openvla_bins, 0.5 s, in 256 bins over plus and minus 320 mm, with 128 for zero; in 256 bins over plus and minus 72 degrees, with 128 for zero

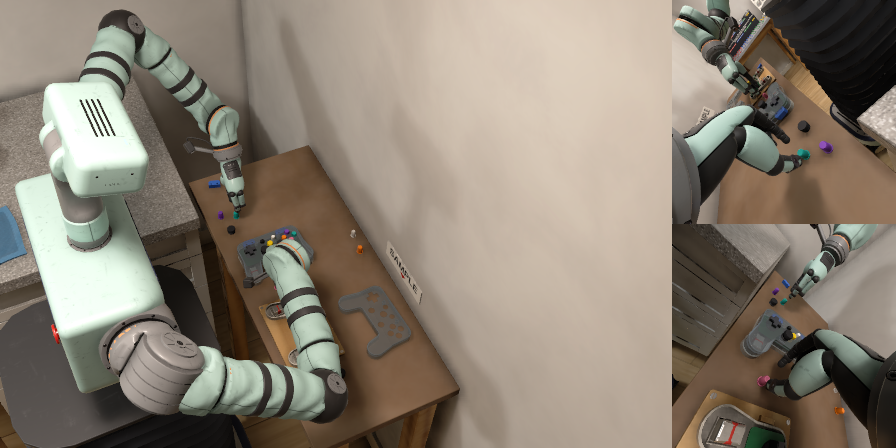R -131 111 1708, -3 63 78, -18 -77 61, 12, tips 13 22 104, 13 57 106, 5 37 62. L -237 -47 1831, -4 63 78, -43 -71 55, 12, tips 13 -22 105, 12 -56 105, 5 -37 62. Base. Camera 1452, 3 -63 -78

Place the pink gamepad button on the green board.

128 129 127 128 128 128 40 128 128 128 128 128 128 128 128 128 128 129 127 128 128 128 37 128 128 128 128 128 128 128 128 128 128 128 128
